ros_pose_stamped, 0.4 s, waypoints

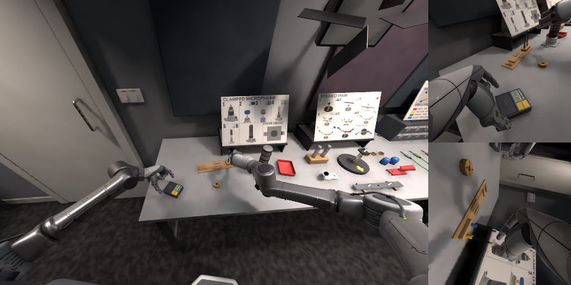R 696 -69 134, 90 -10 -43, 13 99 4, 7, tips 16 34 135, 17 66 135, 6 47 81, -11 44 72. L 533 299 58, -11 -40 -91, -96 27 0, 56, tips 11 -2 134, 16 -100 135, 7 -47 80, -11 -44 71. Base. Camera 139 10 707, 75 8 -66, 11 -99 0
right_pose: {position: {x: 0.6957, y: -0.0689, z: 0.1344}, orientation: {x: 0.066, y: 0.844, z: -0.016, w: 0.532}}
right_gripper: {position: 0.0070}
right_thumb: {thumb_x: 0.0157, thumb_y: 0.0336, thumb_z: 0.1345}
right_index: {index_x: 0.0167, index_y: 0.0664, index_z: 0.1352}
right_middle: {middle_x: 0.0062, middle_y: 0.0473, middle_z: 0.0806}
right_ring: {ring_x: -0.0108, ring_y: 0.0437, ring_z: 0.0716}
left_pose: {position: {x: 0.5335, y: 0.2993, z: 0.0578}, orientation: {x: 0.588, y: -0.779, z: 0.130, w: 0.172}}
left_gripper: {position: 0.0558}
left_thumb: {thumb_x: 0.0106, thumb_y: -0.0016, thumb_z: 0.1338}
left_index: {index_x: 0.0161, index_y: -0.0999, index_z: 0.1353}
left_middle: {middle_x: 0.0070, middle_y: -0.0473, middle_z: 0.0799}
left_ring: {ring_x: -0.0107, ring_y: -0.0436, ring_z: 0.0712}
base: {forward: 0.0000, left: 0.0000, turn_left: 0.000}

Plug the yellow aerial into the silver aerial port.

right_pose: {position: {x: 0.7257, y: -0.0651, z: 0.1242}, orientation: {x: 0.001, y: 0.819, z: 0.003, w: 0.573}}
right_gripper: {position: 0.0068}
right_thumb: {thumb_x: 0.0159, thumb_y: 0.0336, thumb_z: 0.1346}
right_index: {index_x: 0.0163, index_y: 0.0672, index_z: 0.1353}
right_middle: {middle_x: 0.0064, middle_y: 0.0468, middle_z: 0.0805}
right_ring: {ring_x: -0.0111, ring_y: 0.0438, ring_z: 0.0709}
left_pose: {position: {x: 0.5334, y: 0.2991, z: 0.0579}, orientation: {x: 0.588, y: -0.779, z: 0.130, w: 0.172}}
left_gripper: {position: 0.0560}
left_thumb: {thumb_x: 0.0100, thumb_y: -0.0010, thumb_z: 0.1337}
left_index: {index_x: 0.0161, index_y: -0.1001, index_z: 0.1353}
left_middle: {middle_x: 0.0070, middle_y: -0.0473, middle_z: 0.0800}
left_ring: {ring_x: -0.0108, ring_y: -0.0435, ring_z: 0.0704}
base: {forward: 0.0006, left: -0.0002, turn_left: 0.000}
